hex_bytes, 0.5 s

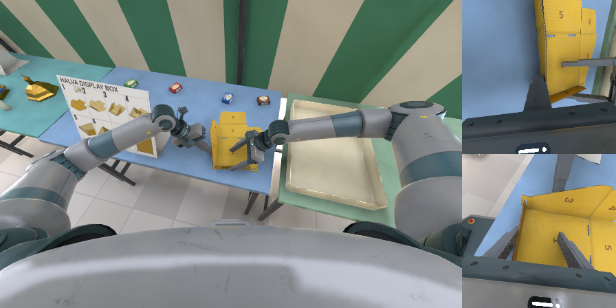R 7 627 343, -62 78 2, 1 -2 100, 90. L -97 603 373, 48 88 5, 88 -48 4, 0. Base. Head -1 59. Camera 646, 0 86 51, 100 0 0

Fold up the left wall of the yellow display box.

8008008008008008004BF7F186D8417D084C85FFF6800800800800800
